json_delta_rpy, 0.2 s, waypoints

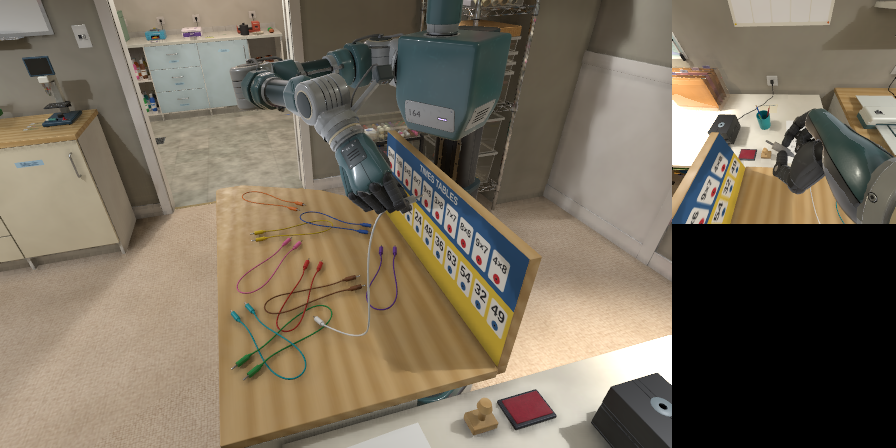R 450 202 365, -42 43 -80, 71 70 0, 1, tips 19 35 106, 19 56 108, 7 45 63, -10 43 56, -22 41 52. Base. Camera 906 508 689, -58 -60 -55, -70 71 -4

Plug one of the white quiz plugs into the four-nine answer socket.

{"arm": {"position": {"x": -13.3, "y": 25.5, "z": -67.4}, "rotation": {"roll": -0.6, "pitch": -0.8, "yaw": 5.0}, "grip": 0.00, "thumb": {"thumb_x": 1.0, "thumb_y": 6.0, "thumb_z": -3.0}, "index": {"index_x": 1.0, "index_y": -6.0, "index_z": -4.0}, "middle": {"middle_x": 0.0, "middle_y": -0.7, "middle_z": -0.4}, "ring": {"ring_x": -0.1, "ring_y": 0.1, "ring_z": -0.3}, "little": {"little_x": 0.0, "little_y": 0.0, "little_z": -1.0}}, "base": {"forward": 0.0, "left": 0.1, "turn_left": 0.0}}
